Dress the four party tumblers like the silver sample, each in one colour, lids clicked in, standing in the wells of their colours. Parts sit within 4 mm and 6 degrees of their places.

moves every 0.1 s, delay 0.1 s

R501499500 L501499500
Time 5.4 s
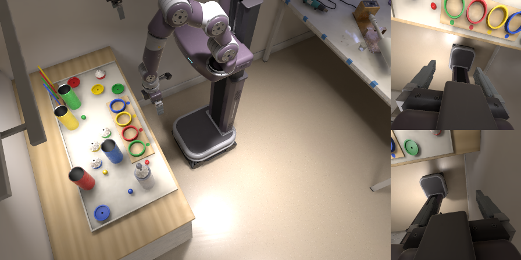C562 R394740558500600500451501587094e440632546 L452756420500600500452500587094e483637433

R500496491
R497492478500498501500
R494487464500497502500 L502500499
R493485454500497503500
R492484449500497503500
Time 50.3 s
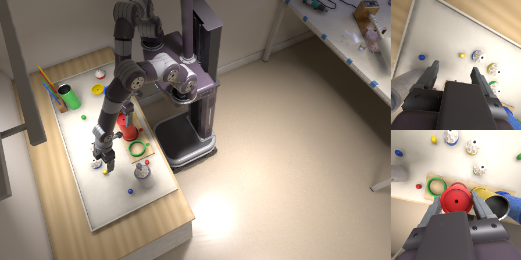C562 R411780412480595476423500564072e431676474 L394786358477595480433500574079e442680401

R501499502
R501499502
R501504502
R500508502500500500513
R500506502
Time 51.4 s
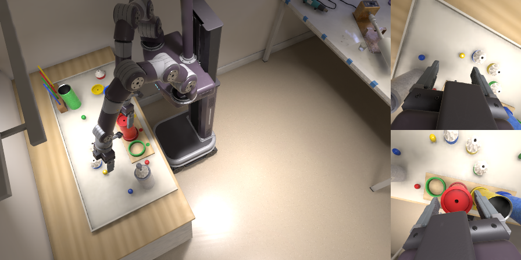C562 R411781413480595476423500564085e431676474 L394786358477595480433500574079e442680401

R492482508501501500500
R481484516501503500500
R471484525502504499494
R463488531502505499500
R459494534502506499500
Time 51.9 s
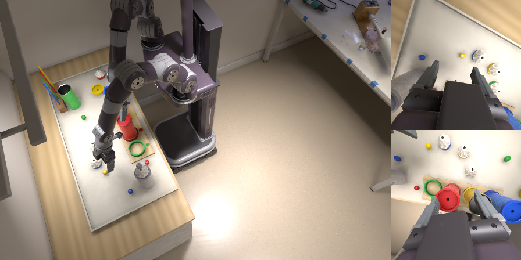C562 R403771418480596478426500567080e428670481 L394786358477595480433500574079e442680401

R456501536502507499500
R457505535502507499500
R458509534502507499500
R459513534502507499500
R461519532501506499500
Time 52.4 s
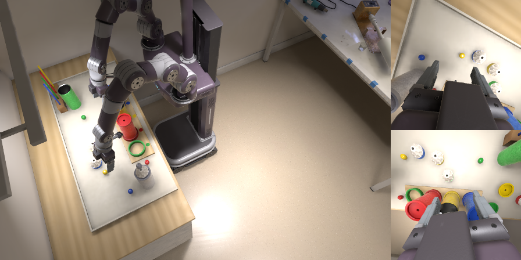C562 R381772435481597483434500575079e418668488 L394786358477595480433500574079e442680401

R466523528501506499500
R477523520
R488520512501502500500
R496517506
R499513502
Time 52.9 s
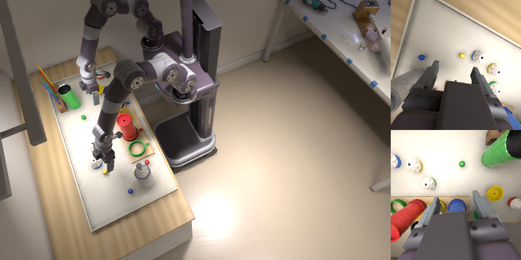C562 R366783447482597486440500580079e407674488 L394786358477595480433500574079e442680401

R500507501
hold
hold
R501499501
hold
R501497501e498496498 L501496501e499498499
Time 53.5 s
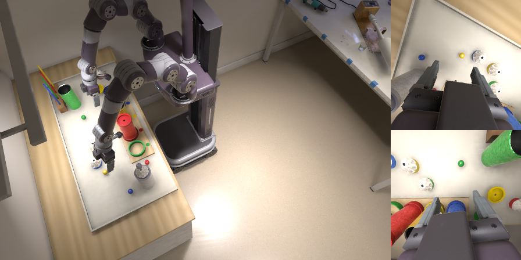C562 R366787447482597486440500580079e406676487 L394786358477595480433500574079e442680401

R501491501e498491498 L500491501e499493499
R500485501e498485499 L500484500e499487499
R501481502e499481499 L501480501e499482499
R501475501e500477500 L501474501e499477500
R501471501e501474501 L501471501e500474501
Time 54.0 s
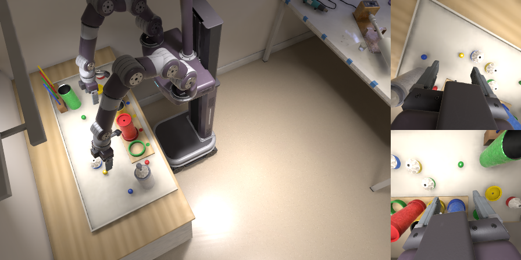C562 R366780447482597486440500580079e405670486 L394780358477595480433500574079e442674401

R501471501e501474502 L501470501e501474501
R500474501e500476501 L501473501e500477500
R500477501e499478500 L500477501e499479500
R500478501e499478500 L500478501e498480499
R501477501e499478500 L500477501e499478499
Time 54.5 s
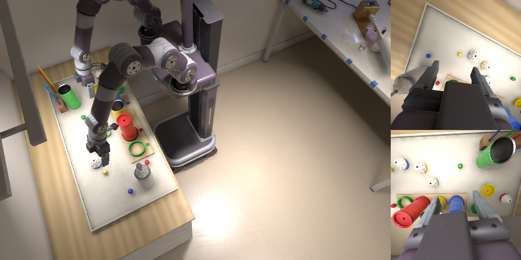C562 R366766447482597486440500580079e406657487 L394766358477595480433500574079e443661402

R501475501e500476500 L501475501e499477500
R501475501e499477500 L501475502e499477500
R501477501e499478499 L501476502e499478499
R500477501e499478499 L501476501e499478499
R500477501e499478499 L501477501e499479499
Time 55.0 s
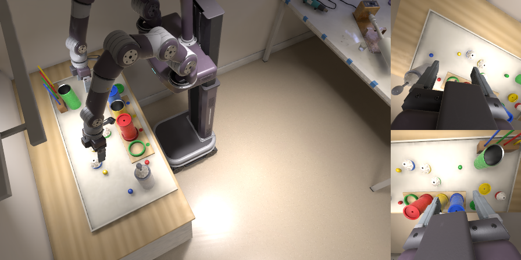C562 R366754447482597486440500580079e406645487 L394754358477595480433500574079e443649402

R500476501e499477500 L501476501e499478500
R501476501e500477500 L501476501e499478500
R501477501e499478500 L501476501e499479499
R501480501e498480499 L501480501e498481499
R501485501e497483497 L500485501e496484498
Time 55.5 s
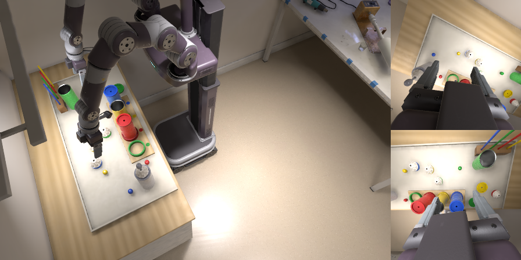C562 R366742447482597486440500580079e406633487 L394742358477595480433500574079e443637402

R501491501e497490498 L500491501e497491498
hold
hold
L501498501500500500500
L501498502
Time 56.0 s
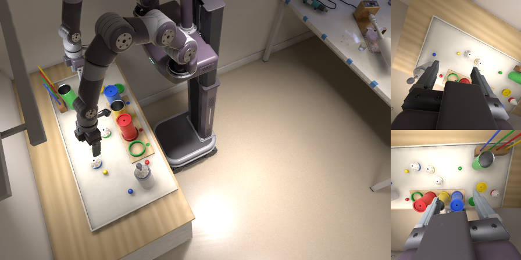C562 R366739447482597486440500580079e405628486 L394739358478595480433500574079e442633401

hold
R499503507500501500500 L498504503500502500500
R497512519500503500500 L493517505500506500500
R495521531500505499500 L488531507500509500500
R493528540500507499500 L484541510500512500500
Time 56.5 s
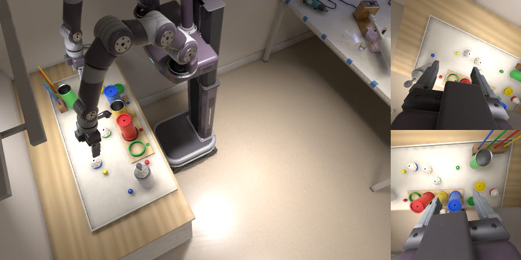C562 R365743451482597487442500582079e404629487 L392744359477595481437500577079e440635400

R492532544500509499500 L482546512500515500500
R492534546501510500500 L482548512500516500500
R493534546501510500500 L482549511500515501500
R493534545500510499500 L483549511500515501500
R492534545500510499500 L483549512499514501500
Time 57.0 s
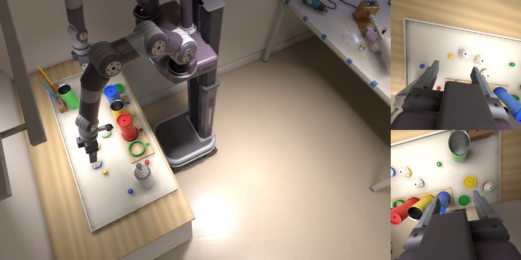C562 R360760474481598491456500590079e394639493 L382769364473596488459500591079e430654396

R491534544501510500500 L482549511499514501500
R492534544501511500500 L483549511500514501500
R492535544501511499500 L484548510500513501500
R492537543501511499500 L487544508500511502500
R492538542501511500500 L490536506500508502500
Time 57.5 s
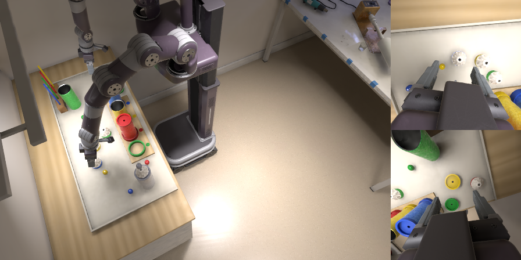C562 R355779496482598494474501596079e387655505 L374795369471596495482500598079e424681396

R493538540501511500500 L494525504499505501500
R493539538500510500500 L499517503
R494538532500509500500 L500510501
R495533522501506500500 L500504500500500501500
R497525513501503500500
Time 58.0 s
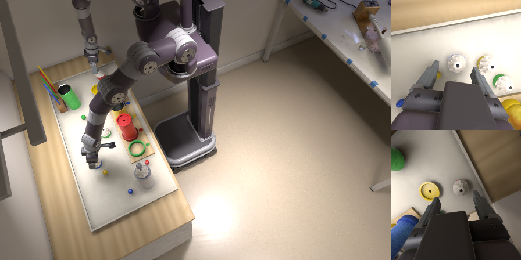C562 R352800514483599497491501600079e381675518 L371806370470595496488500599079e423695397

R499517506
R500510502
R500504500
hold
hold
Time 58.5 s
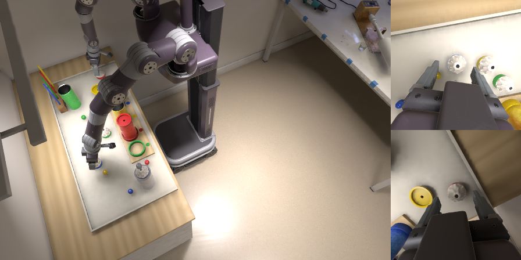C562 R351807517483599498492500600079e381684520 L371806370469595496488500599079e424696397

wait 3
R501499499 L502499500
hold
L502499499
hold
hold
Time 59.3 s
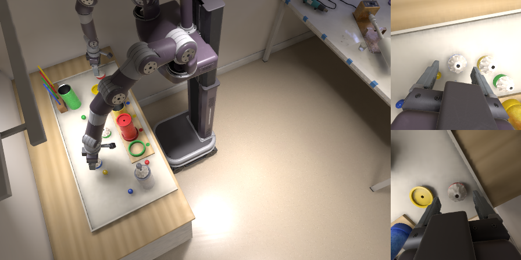C562 R351807516483599498492500600079e381684520 L371806370469595496488500599079e424696396

L497506503
L493513505
L495519505
L498519502
L501517501
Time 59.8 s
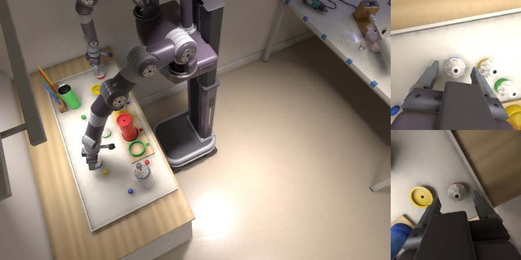C562 R351807516483599498492500600079e381684520 L369812371470595496488500599079e423702398

L502513500
L501508500
L501506500
hold
hold
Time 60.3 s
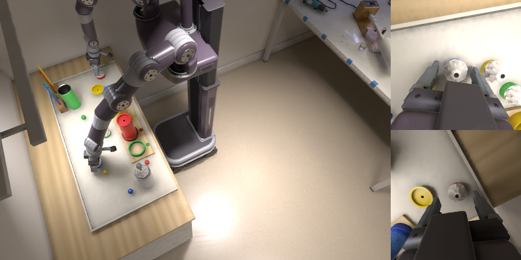C562 R351807516483599498492500600079e381684520 L369818371470595496488500599079e424710399

hold
hold
L501499500500500500475
hold
hold
L502499501500500500495
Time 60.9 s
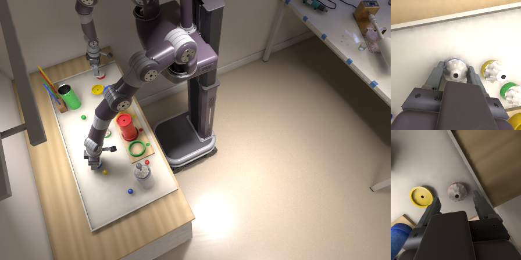C562 R351807516483599498492500600079e381684520 L369818371470595496488500599057e424711399

L502491501
L501476501
L501460503
L503451509
L504447515
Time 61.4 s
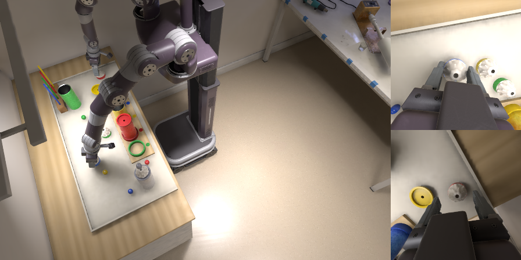C562 R351807516483599498492500600079e381684520 L369807372469595496488500599057e423700398

L505447521
L506450527501501499500
L507454532501502499500
L508458537501503499500
L509461540
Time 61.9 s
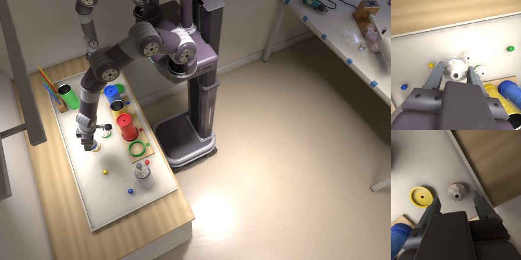C562 R351807516483599498492500600079e381684520 L371782385470595496489500599057e423671404

L509464543500503500500
L510468546500504500500
L510473549501504499500
L510476550501505499500
L510479551501506500500
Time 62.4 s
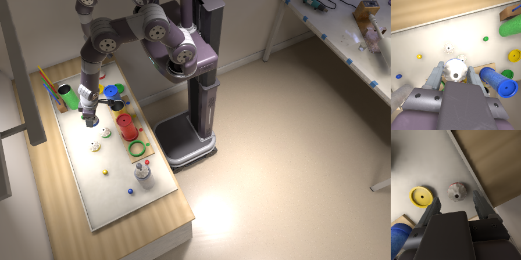C562 R351807517483599498492500600079e381684520 L376766408470595498495501600057e426652419

L511483553501506500500
L511487554501506500500
L511490555500507500500
L511495555500508500500
L511501555501508500500
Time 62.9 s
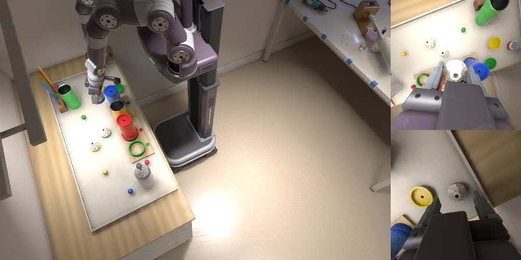C562 R351807517483599498492500600079e381684519 L381759436469595501506501600057e430642435

L510508551501508500500
L509515542501507500500
L507520531501505500500
L504521519501503500500
L503519509501502500500
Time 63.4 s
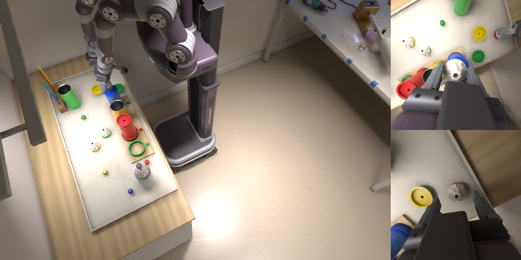C562 R351807517483599498492500600079e381684519 L384766457470595504517501599057e431647449

L502514503
L501508501
L502504500
hold
L501500500
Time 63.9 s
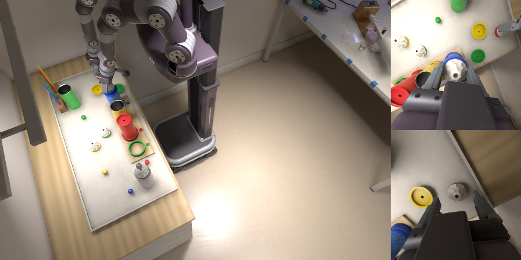C562 R351807517483599498492500600079e381684519 L385772459470595506518500598057e431654450

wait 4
L502499499
hold
L502499499
hold
hold
R499505502 L503504499
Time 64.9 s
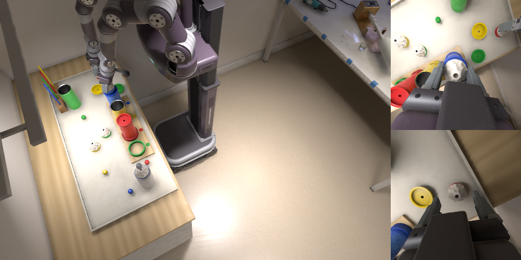C562 R351807517483599498492500600079e381684519 L385772459470595506518500598057e431654450

R497513503 L504509499
R498518503 L503511499
R499519501500501501500 L502510500
R500516500 L502508500
R502512499 L502506499
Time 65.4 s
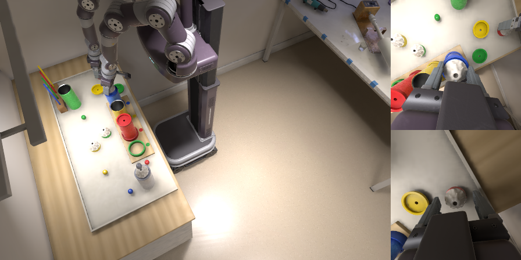C562 R349816518483599498493500600079e380691520 L385777458470595505518500598057e432658450

R502508499 L501503499
R501506499
hold
hold
hold
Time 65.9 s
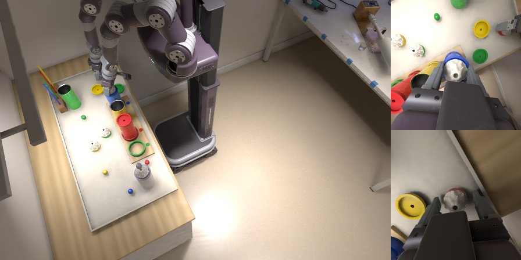C562 R349819517483598498493500600079e380696520 L385778458470595506518500598057e432660450

R501499500500500500474 L502501500500500500513
hold
hold
hold
R502496500 L501496499
R502482499500499500496 L501483499
